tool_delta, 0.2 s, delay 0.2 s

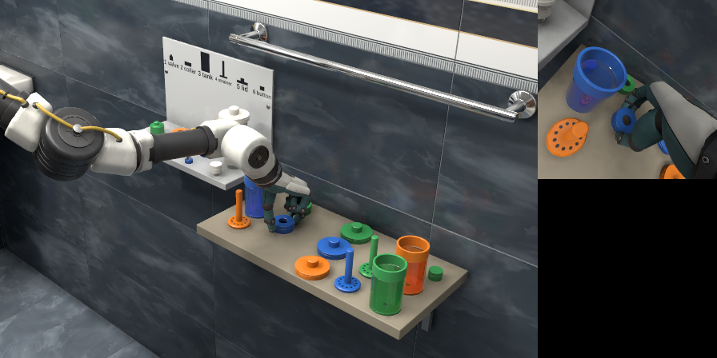R 40 743 1245, 0 100 -1, 76 0 65, 39, tips 14 20 124, 24 73 125, 6 74 125, -10 42 56, -22 41 51. Base. Camera 760, 1 46 89, 100 -2 0

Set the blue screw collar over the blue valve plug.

R500500471500500500485t501514498i499491498m500494499r499501500l500500500 B500500500
